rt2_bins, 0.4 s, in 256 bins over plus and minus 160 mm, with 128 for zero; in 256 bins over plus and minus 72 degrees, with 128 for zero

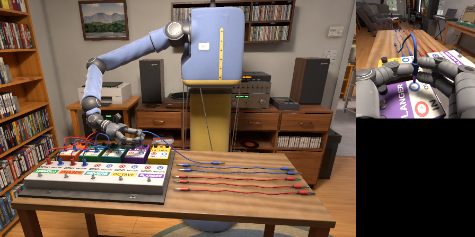R 677 -331 118, 26 93 -26, 96 -27 0, 6, tips 0 -16 159, 15 12 160, -15 13 161. Base. Camera 1542 -36 537, -94 -13 -33, -13 99 -1

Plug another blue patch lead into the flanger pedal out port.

0 130 127 119 129 130 128 255 128 128 128 128 128 128 128 128 128 128 128 128
